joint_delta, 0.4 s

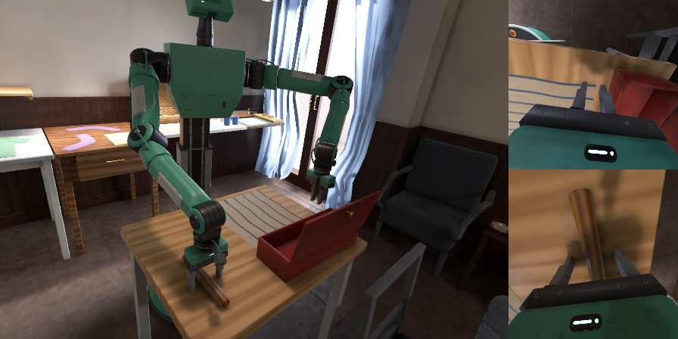R joints 57 6 -55 32 -133 76 5, 750 -165 12, 0 0 -100, 27 -96 0, 78. L joints 88 52 -124 97 -97 55 -29, 554 350 93, 1 0 -100, 97 24 1, 24. Torso joints 821. Base. Camera 1326 -336 605, -83 42 -38, 41 91 9

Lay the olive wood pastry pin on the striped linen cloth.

R494514499536501516516427 L503504499506497501503500 B500500500
